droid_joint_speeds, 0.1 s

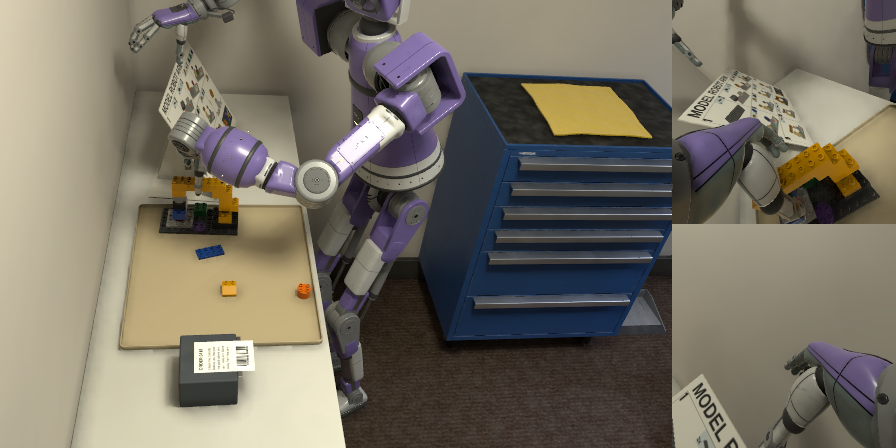R joints 0 113 18 132 47 -46 79, 476 -274 1206, 39 0 -92, 92 0 39, 96, tips 15 -12 123, 21 106 124, 4 106 125, -13 107 122. L joints 71 16 -50 77 84 -90 -63, 461 -16 997, 0 0 -100, 37 93 0, 71, tips 15 -4 124, 24 -89 125, 6 -89 125, -10 -40 66. Torso joints 509. Base. Camera 905 1318 1990, -42 -66 -62, -88 46 11

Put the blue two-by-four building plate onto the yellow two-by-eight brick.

[0.00, 0.00, 0.00, 0.01, 0.00, -0.01, 0.01, 0.00, 0.000, 0.000, 0.000, 0.000, 0.000, 0.000, 0.000, 0.000, 0.000, 0.000, 0.000, 0.000, 0.00, 0.14, 0.11, 0.30, -0.04, 0.05, 0.45, 0.26, 0.000, 0.000, 0.000, 0.000, 0.000, 0.000, 0.000, 0.000, 0.000, 0.000, 0.000, 0.000, 0.000, 0.000, 0.000, 0.00]
